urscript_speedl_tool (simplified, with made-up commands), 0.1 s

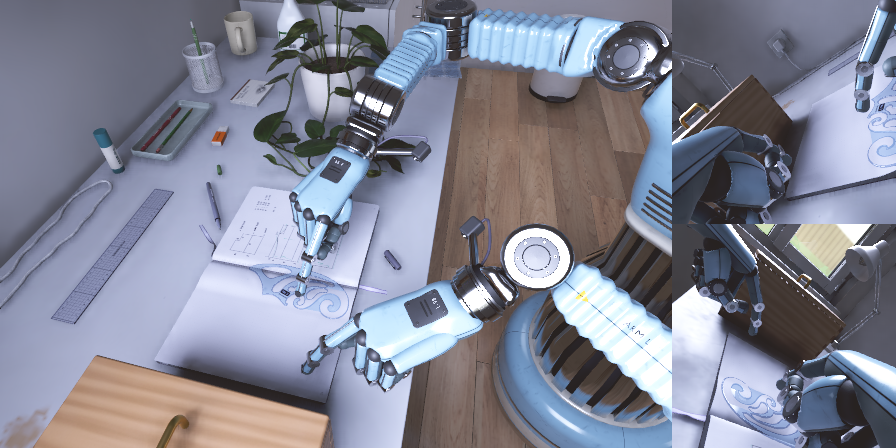R -41 534 445, -5 100 -7, -58 -9 -81, 0, tips 35 119 85, 32 167 127, 6 62 69, -9 58 63, -21 58 56. L 20 535 260, -8 100 -2, 96 8 27, 0, tips 34 -119 86, 32 -167 127, 6 -63 69, -9 -58 63, -22 -57 57. Camera 1317, -3 73 69, 100 4 0

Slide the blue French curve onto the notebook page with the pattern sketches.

right: speedl(in_tool([0.000, 0.008, 0.061, 0.00, 0.00, 0.00]), a=5)
right: rq_move(255)
right: set_thumb([0.000, 0.000, 0.000])
right: set_index([0.000, 0.000, 0.000])
right: set_middle([0.000, 0.000, 0.000])
right: set_ring([0.000, 0.000, 0.000])
right: set_little([0.000, 0.000, 0.000])
left: speedl(in_tool([0.000, 0.000, 0.000, 0.00, 0.00, 0.00]), a=5)
left: rq_move(255)
left: set_thumb([0.000, 0.000, 0.000])
left: set_index([0.000, 0.000, 0.000])
left: set_middle([0.000, 0.000, 0.000])
left: set_ring([0.000, 0.000, 0.000])
left: set_little([0.000, 0.000, 0.000])
